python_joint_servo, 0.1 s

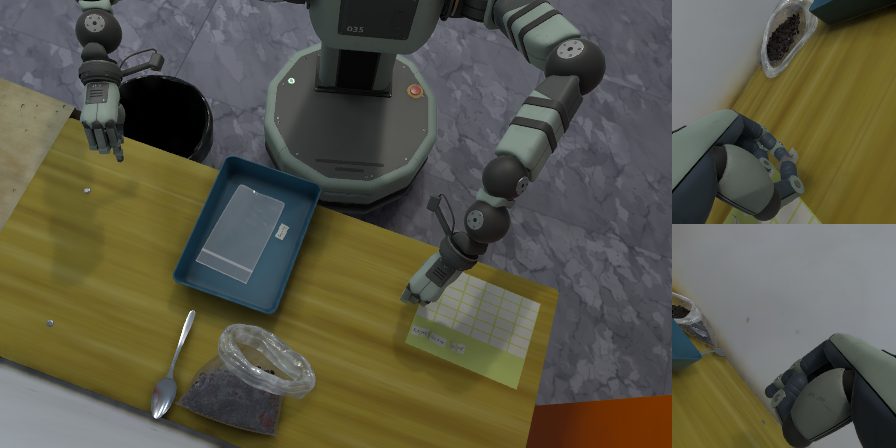R joints 151 102 67 116 53 4 -80, 488 -423 847, 62 13 -77, 77 6 63, 0, tips 18 37 68, 14 40 104, 5 37 62, -8 34 56. L joints 120 23 54 72 31 -21 -60, 651 90 729, 5 -10 -99, -80 59 -10, 0, tips 15 -35 90, 16 -45 91, 5 -37 56, -8 -35 50. Torso joints 407. Camera 890 -102 1715, -34 5 -94, -5 100 7
right.servo_j([2.641, 1.786, 1.162, 2.020, 0.918, 0.074, -1.395])
right.gripper.move(0.000)
right.move_thumb(0.018, 0.037, 0.068)
right.move_index(0.014, 0.040, 0.104)
right.move_middle(0.005, 0.037, 0.062)
right.move_ring(-0.008, 0.034, 0.056)
left.servo_j([2.088, 0.398, 0.950, 1.250, 0.534, -0.366, -1.044])
left.gripper.move(0.000)
left.move_thumb(0.015, -0.035, 0.090)
left.move_index(0.016, -0.045, 0.091)
left.move_middle(0.005, -0.037, 0.056)
left.move_ring(-0.008, -0.035, 0.050)
torso.move(0.407)

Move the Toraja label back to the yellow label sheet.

right.move_index(0.014, 0.040, 0.105)
left.servo_j([2.087, 0.384, 0.967, 1.254, 0.587, -0.269, -0.904])
left.move_thumb(0.015, -0.036, 0.089)
left.move_index(0.016, -0.044, 0.091)
